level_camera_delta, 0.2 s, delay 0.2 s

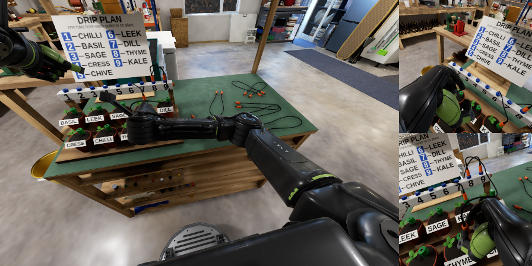R -253 342 391, -71 63 32, 35 -8 93, 2, tips 18 34 106, 19 56 108, 7 45 63, -10 43 56, -22 41 51. L -358 167 398, 27 71 65, 92 0 -38, 12, tips 17 -28 106, 17 -66 108, 7 -44 74, -10 -40 67, -21 -39 60. Base. Camera 493, 0 74 67, 100 0 0

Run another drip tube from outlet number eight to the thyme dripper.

R497501503500500500498t500505497i501491494m500500500r500499500l501499501 L500500500500500500501t500500500i500500500m500500500r500500500l500500500 B500500500
